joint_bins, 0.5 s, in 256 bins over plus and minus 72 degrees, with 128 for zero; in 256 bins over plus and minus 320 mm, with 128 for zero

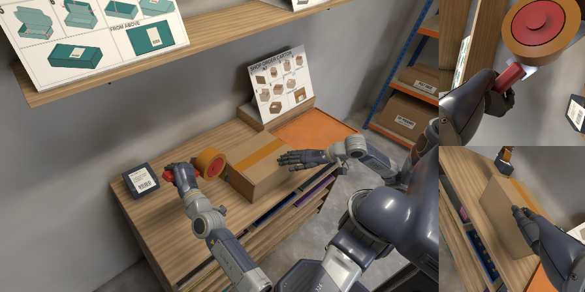R joints 58 20 -91 127 13 -81 12, 386 -41 108, 12 7 -99, 84 53 14, 29, tips 56 104 74, 27 143 97, 4 153 102, -18 144 98, -40 124 84. L joints 92 75 -93 95 37 6 -4, 586 440 292, 87 29 -40, -49 60 -63, 0, tips 10 -51 114, 19 -34 98, 5 -35 71, -10 -30 68, -18 -29 78. Torso joints 594. Base. Camera 74 648 932, 55 -45 -70, -63 -78 0

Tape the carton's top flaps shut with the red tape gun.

126 128 130 128 128 127 128 38 128 128 128 128 128 128 128 128 128 128 128 128 128 128 128 126 119 139 136 120 85 135 0 128 128 128 128 128 128 128 128 128 128 128 128 128 128 128 127 128 128 128
